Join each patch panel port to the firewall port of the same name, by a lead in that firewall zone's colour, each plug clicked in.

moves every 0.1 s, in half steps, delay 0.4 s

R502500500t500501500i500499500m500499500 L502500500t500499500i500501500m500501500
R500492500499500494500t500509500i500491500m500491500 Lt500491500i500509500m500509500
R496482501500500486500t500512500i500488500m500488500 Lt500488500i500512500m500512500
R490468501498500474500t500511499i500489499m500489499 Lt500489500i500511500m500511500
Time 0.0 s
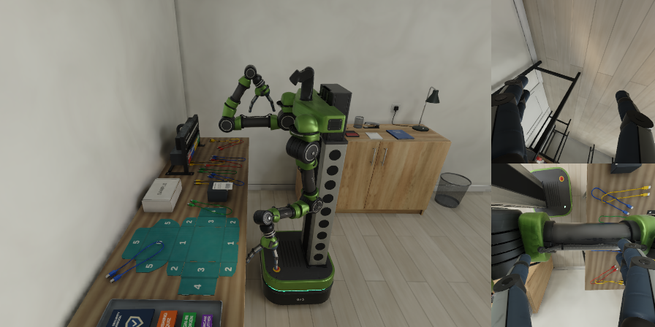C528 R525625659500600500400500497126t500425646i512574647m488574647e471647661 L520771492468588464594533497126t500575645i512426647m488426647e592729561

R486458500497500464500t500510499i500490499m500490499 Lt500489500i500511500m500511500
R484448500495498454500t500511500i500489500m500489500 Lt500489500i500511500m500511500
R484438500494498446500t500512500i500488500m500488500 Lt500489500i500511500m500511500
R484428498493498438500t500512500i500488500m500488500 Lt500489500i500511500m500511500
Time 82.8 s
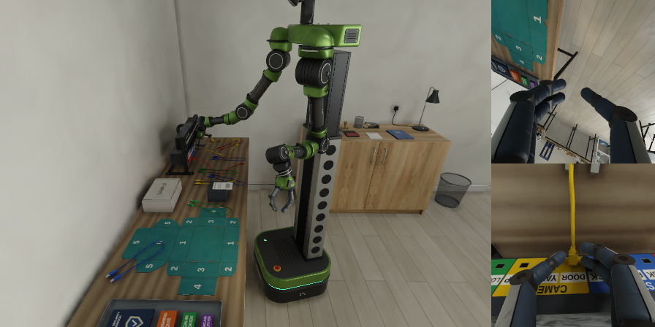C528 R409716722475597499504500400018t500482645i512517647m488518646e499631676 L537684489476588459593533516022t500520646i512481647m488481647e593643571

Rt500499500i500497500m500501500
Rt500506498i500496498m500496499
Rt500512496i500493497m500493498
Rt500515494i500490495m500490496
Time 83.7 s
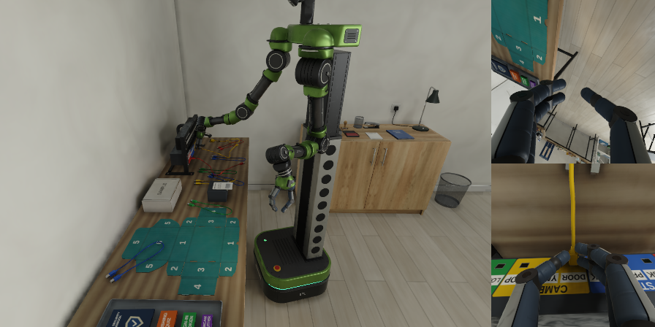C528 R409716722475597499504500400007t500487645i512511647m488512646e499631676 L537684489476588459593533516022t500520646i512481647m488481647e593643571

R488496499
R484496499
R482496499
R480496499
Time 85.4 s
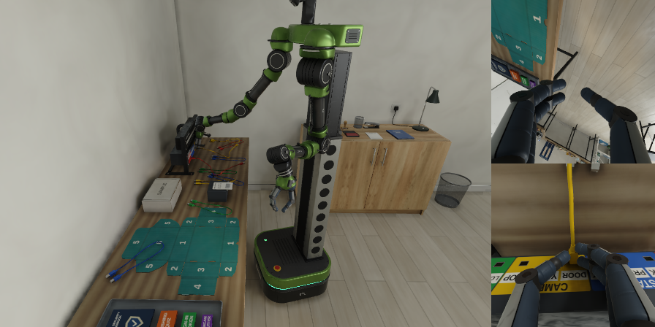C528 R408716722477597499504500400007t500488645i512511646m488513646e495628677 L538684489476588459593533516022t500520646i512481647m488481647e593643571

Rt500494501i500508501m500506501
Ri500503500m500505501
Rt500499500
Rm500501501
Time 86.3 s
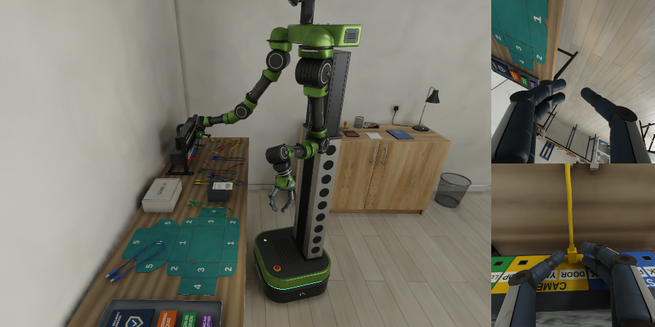C528 R408715722476597499504500400024t500479645i512519646m488521647e498630677 L537684489476588459593533516022t500520646i512481647m488481647e593643571

R518470499
R538452498500502498500
R561440494500504494500
R585448483499506490500
R606470467499508488500
R615496457499508486500
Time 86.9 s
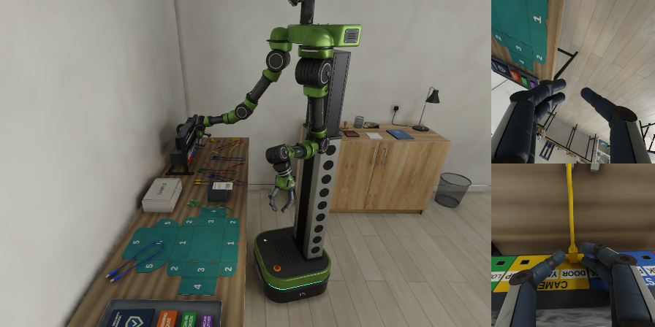C528 R409714722476597499504500400022t500480646i512519646m488520647e499631676 L537684489476588459593533516022t500520646i512481647m488481647e593643571

R613522453499510484500
R595540460499510484500
R570558470499510484500
R543564481501508488500
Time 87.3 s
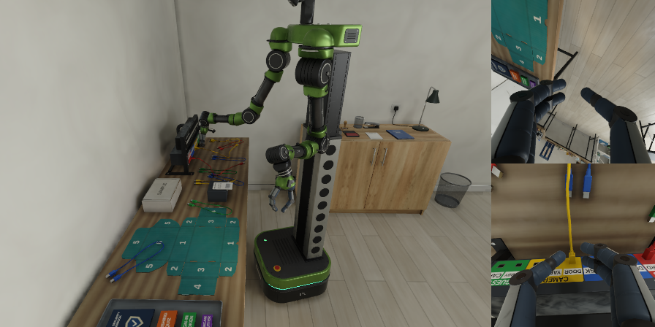C528 R420706720480598500501500400022t500480646i512519646m488520647e511638672 L537684489476588459593533516022t500520646i512481647m488481647e593643571

R523562489501506490500
R510548495
R506528498500502496500
hold
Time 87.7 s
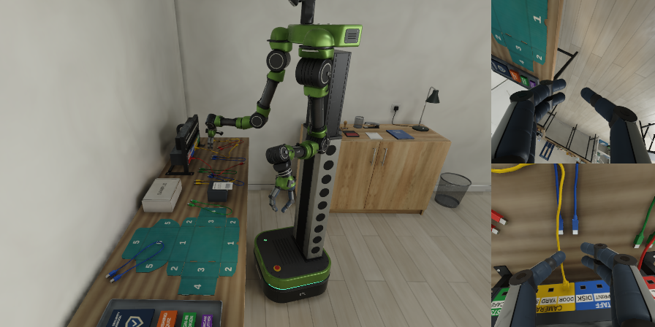C528 R436711713488599500496500400022t500480646i512519646m488520647e522643667 L537684489476588459593533516022t500520646i512481647m488481647e593643571

hold
hold
hold
R500498500
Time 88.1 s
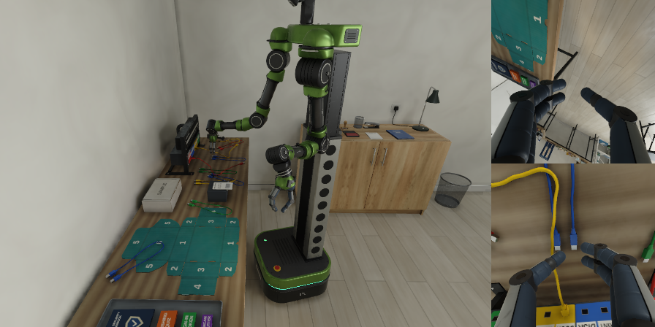C528 R439720712492600501493500400022t500480646i512519646m488520647e521642667 L537684489476588459593533516022t500520646i512481647m488481647e593643571

hold
hold
hold
R508516499496504498500
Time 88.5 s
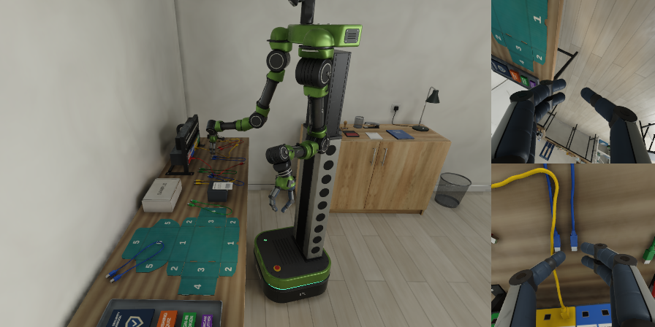C528 R439721712493600501493500400022t500480646i512519646m488520647e520642667 L537684489476588459593533516022t500520646i512481647m488481647e593643571

R512534497494506496500
R514552495494508496500
R512556495494506496500
R508552497
R504542498
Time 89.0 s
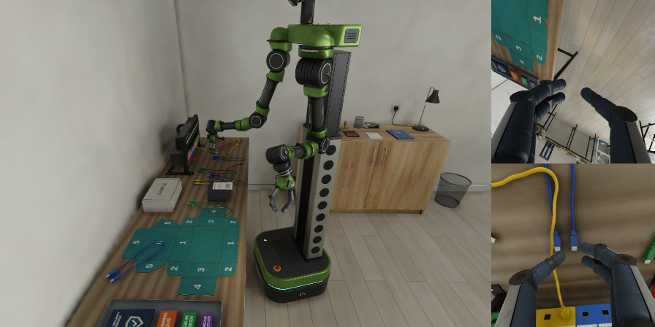C528 R439721712493600500493500400022t500480646i512519646m488520647e520642668 L537684489476588459593533516022t500520646i512481647m488481647e593643571

R504528498
hold
hold
hold
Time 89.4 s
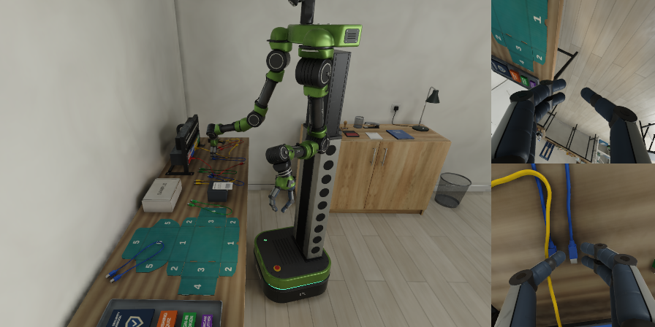C528 R440729711495600497489497401022t500480646i512519646m488520647e517641669 L537684489476588459593533516022t500520646i512481647m488481647e593643571

hold
R502500500t500505500i500496500m500495500
hold
Rt500505500i500496500m500495500
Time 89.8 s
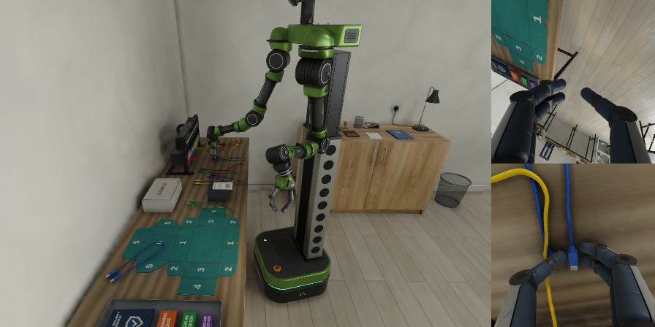C528 R441733711496600497489497401022t500480645i512519646m488520647e515640670 L537684489476588459593533516022t500520646i512481647m488481647e593643571

Rt500505500i500496500m500495500
Rt500505500i500496500m500495500
Rt500501500i500496500m500499500
Ri500496500
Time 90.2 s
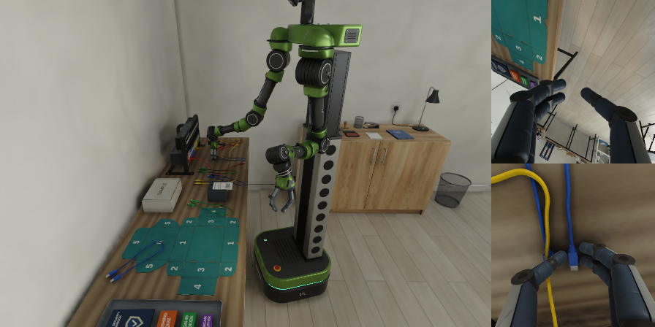C528 R441733711496600497489497401016t500483645i512517646m488516647e515640670 L537684489476588459593533516022t500520646i512481647m488481647e593643571

Rt500499499i500496500m500500499
Rt500504499i500499500m500496499
Rt500510497i500495498m500492498
Rt500515494i500491496m500488496
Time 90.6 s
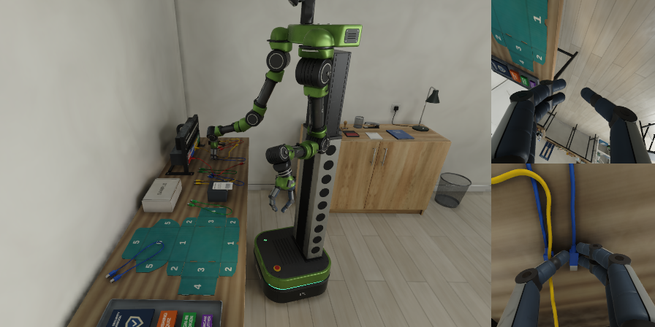C528 R441733711496600497489497401010t500486646i512513646m488514647e515640670 L537684489476588459593533516022t500520646i512481647m488481647e593643571

Rt500516493i500490495m500487495
Ri500490495
hold
hold
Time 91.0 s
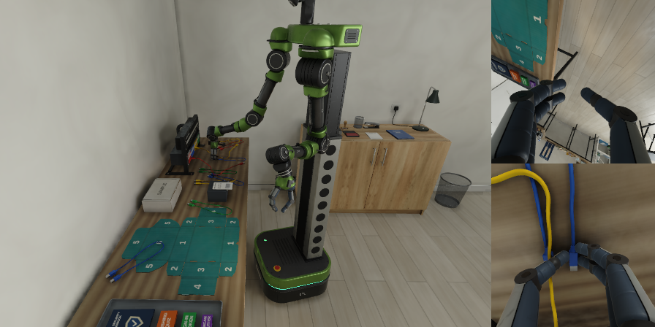C528 R441733711496600497489497401008t500487645i512511647m488513647e515640670 L537684489476588459593533516022t500520646i512481647m488481647e593643571

R502492500
R502484500
R502470500502502502500
R504458498502502504500
R506446496502502504500
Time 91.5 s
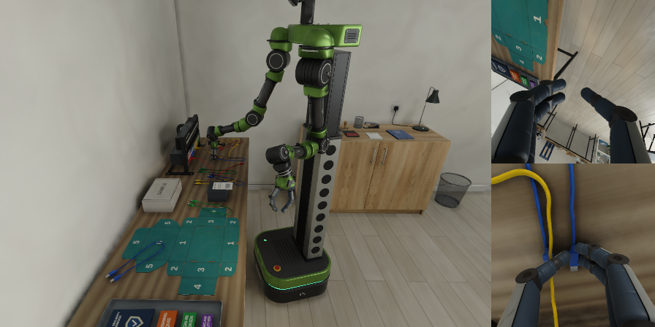C528 R441733711496600497489497401006t500488645i512511646m488513647e515640670 L537684489476588459593533516022t500520646i512481647m488481647e593643571

R512436497502502506500
R514424497504502506500
R520414495503504508500
R524400496503504508500
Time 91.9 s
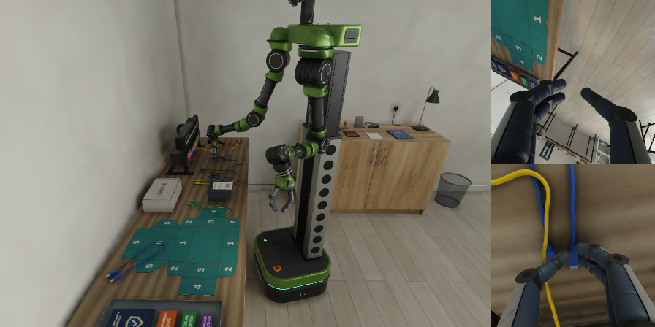C528 R441730712495600498488497401006t500488645i512511646m488513647e517641669 L537684489476588459593533516022t500520646i512481647m488481647e593643571

R530390494503504510500
R537378492503504512500
R543370491501504512500
R549364491499504514500
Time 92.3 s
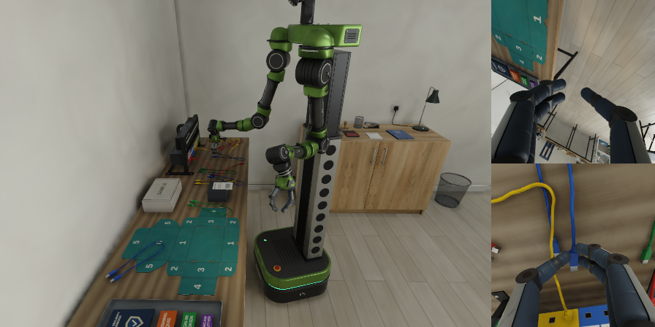C528 R442718711491600499487498401006t500488645i512511646m488513647e524643666 L537684489476588459593533516022t500520646i512481647m488481647e593643571

R553362491497502514500
R557362490495500516500
R561364490493496518500
R561364492491492517500
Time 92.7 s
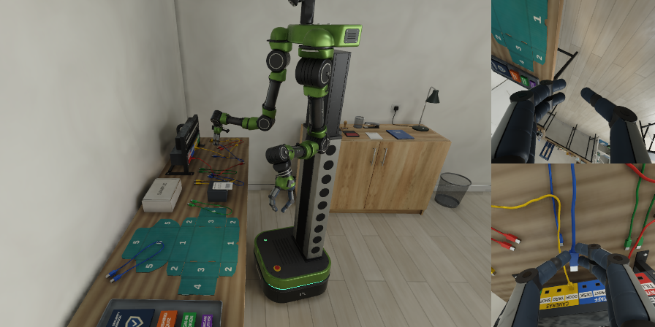C528 R447700710485599501485499401006t500488645i512511646m488513647e534646663 L537684489476588459593533516022t500520646i512481647m488481647e593643571

R560366496489490517500
R554370501491486519500
R550374507491484521500
R545380515495480524500
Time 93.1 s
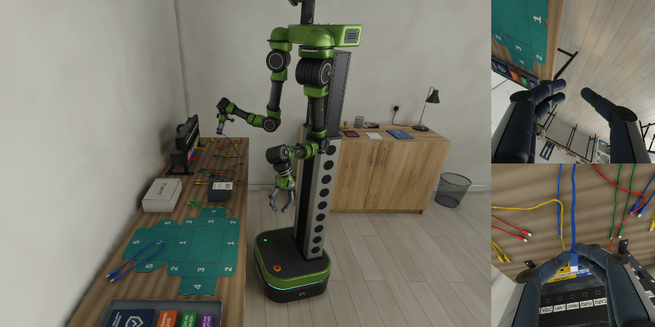C528 R455678708476597500485496401006t500488645i512511646m488513647e542647660 L537684489476588459593533516022t500520646i512481647m488481647e593643571

R541384523497476524500
R538390530499474524500
R538392536501472524500
R539398545505470522500
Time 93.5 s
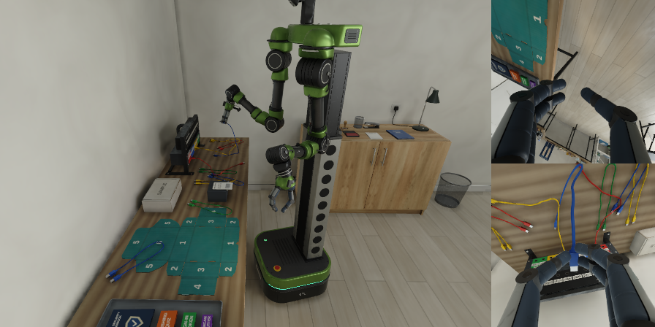C528 R464657708466594493492489401006t500488645i512511646m488513647e546647659 L537684489476588459593533516022t500520646i512481647m488481647e593643571

R539402553509470523500
R536410560513468521500
R536416564517468521500
R540422565521468517500
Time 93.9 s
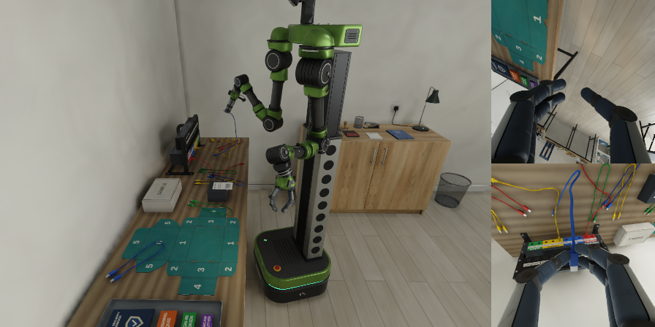C528 R469639712456588486507487401006t500488645i512511646m488513647e543647662 L537684489476588459593533516022t500520646i512481647m488481647e593643571

R542428561525468518500
R545434553527470514500
R545440547525472512500
R545446543523476509500
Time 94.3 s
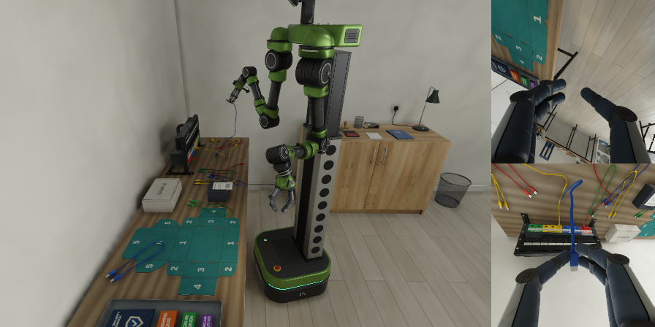C528 R475624721448583482525495403006t500488645i512511646m488513647e538645672 L537684489476588459593533516022t500520646i512481647m488481647e593643571

R544452539522478507500
R538460532520480505500
R532468528518482503500
R525476524516486501500
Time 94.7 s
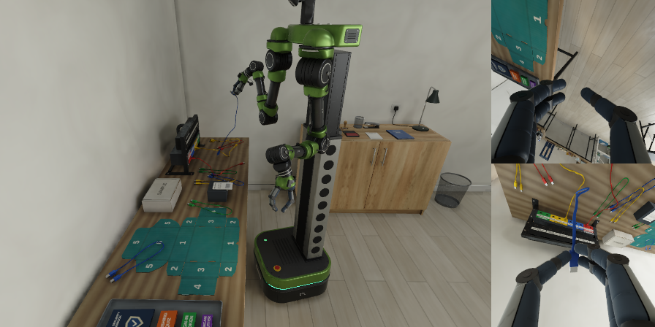C528 R481613730444581484541511409005t500489645i512509645m488513647e537643682 L537684489476588459593533516022t500520646i512481647m488481647e593643571

R519482519516488501500
R513486515512492503500
R509490511510494503500
R506494506
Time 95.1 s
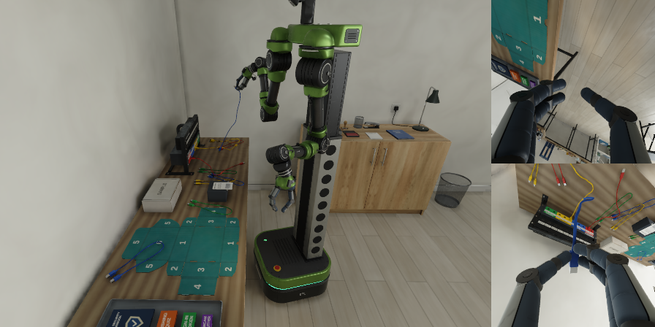C528 R487607736443581487551522417005t500489645i512509645m488513647e539641690 L537684489476588459593533516022t500520646i512481647m488481647e593643571

hold
hold
hold
hold
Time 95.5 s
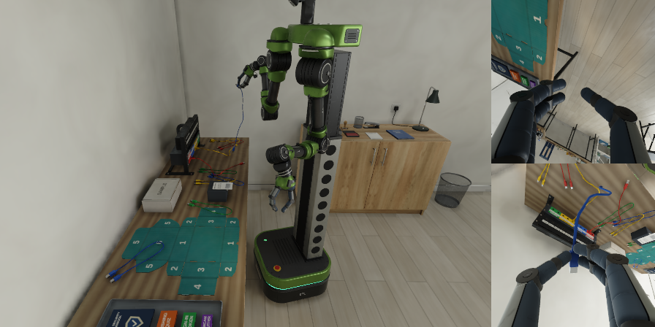C528 R489604739443581489555528421005t500489645i512509645m488513647e540640693 L537684489476588459593533516022t500520646i512481647m488481647e593643571

hold
hold
R502500496
hold
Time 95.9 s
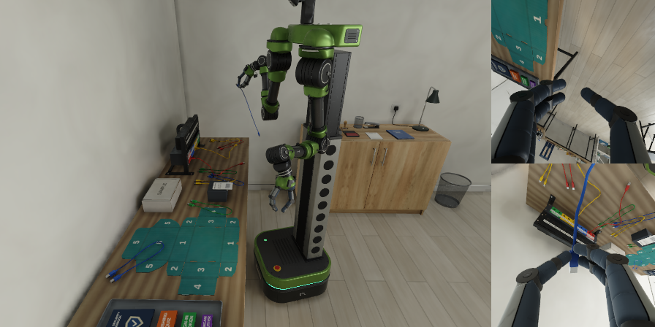C528 R490604740443581490555530422005t500489645i512509645m488513647e540640693 L537684489476588459593533516022t500520646i512481647m488481647e593643571

hold
hold
hold
hold
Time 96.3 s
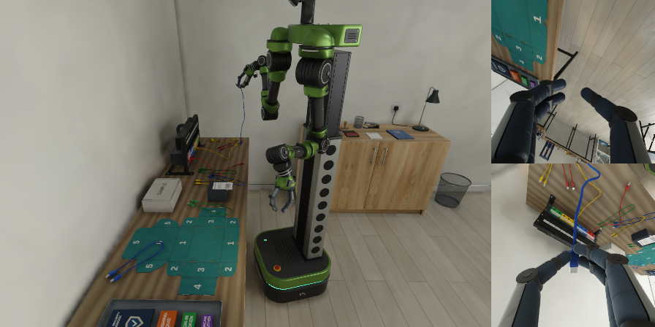C528 R490604740443581490555530422005t500489645i512509645m488513647e540640693 L537684489476588459593533516022t500520646i512481647m488481647e593643571

R488512495496502500500t500512495i500493498
R475526490492504500500t500511495i500494498m500488495
R455548483486508497500t500510496i500495498m500489496
R439564476482510495500t500509496m500490496
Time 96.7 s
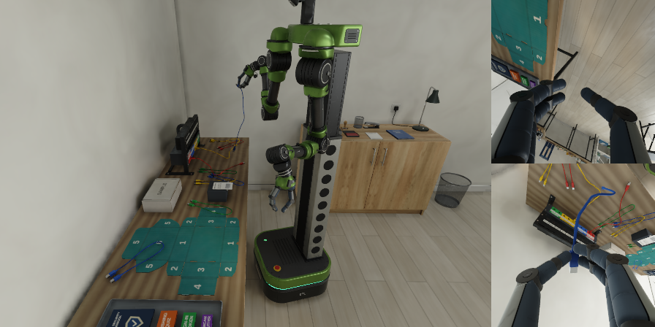C528 R490604740443581490555530422005t500489645i512509645m488513647e540640692 L537684489476588459593533516022t500520646i512481647m488481647e593643571

R426580471478512493500
R416590469477514491500t500508497i500496499
R412596466479514489500m500491497
R410600464483514485500
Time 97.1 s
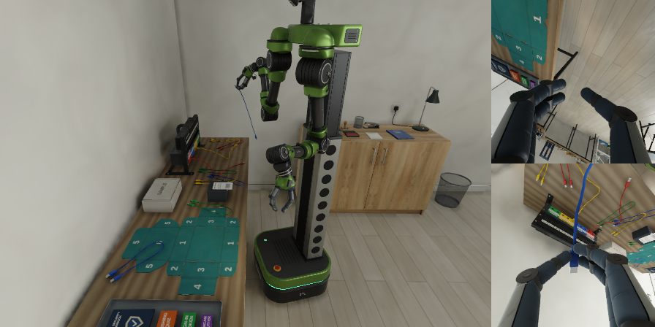C528 R486608739443581488554527420005t500489645i512509645m488513647e539641689 L537684489476588459593533516022t500520646i512481647m488481647e593643571

R410600462487512481500
R412600460489512479500i500497499
R412600458493510478500
R413600456497508478500
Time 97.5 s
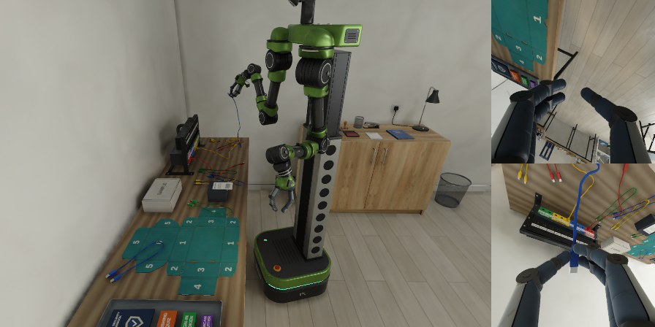C528 R474621734446582482549514414005t500489645i512509645m488514647e537644680 L537684489476588459593533516022t500520646i512481647m488481647e593643571

R413598456501506476500
R413598454505504476500
R415598457510502475500
R417602457512502475500
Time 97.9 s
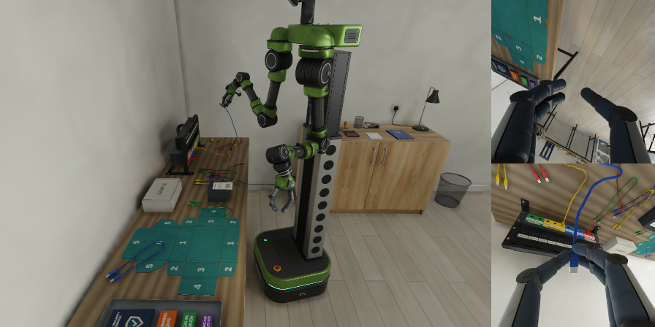C528 R459638728454586479544502410005t500489645i512509645m488514647e535645673 L537684489476588459593533516022t500520646i512481647m488481647e593643571

R422606459509506477500
R430612462507512478500
R440618466503520480500
R450624471503526482500
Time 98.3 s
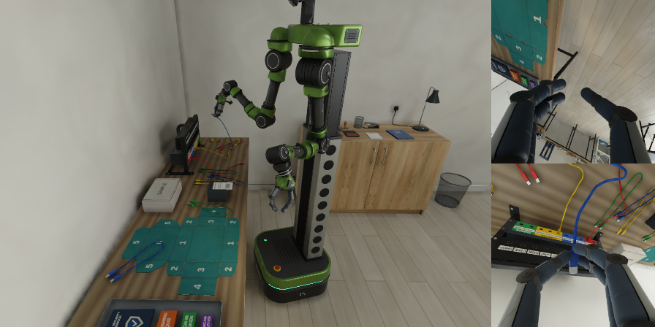C528 R445654722465592481542497409005t500489645i512509645m488514647e532644671 L537684489476588459593533516022t500520646i512481647m488481647e593643571

R459628475501532484500
R463630480503532486500
R465630482505532486500
R465624484507528488500
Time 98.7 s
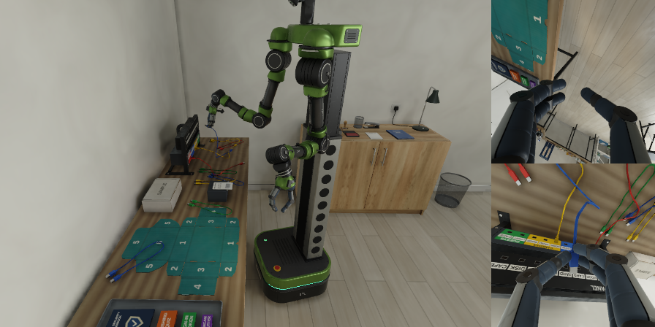C528 R433672716477596487537496407005t500489645i512509645m488514647e526643669 L537684489476588459593533516022t500520646i512481647m488481647e593643571

R467614486509524491500
R469600490508520493500
R472580492508516495500
R476562497508512497500
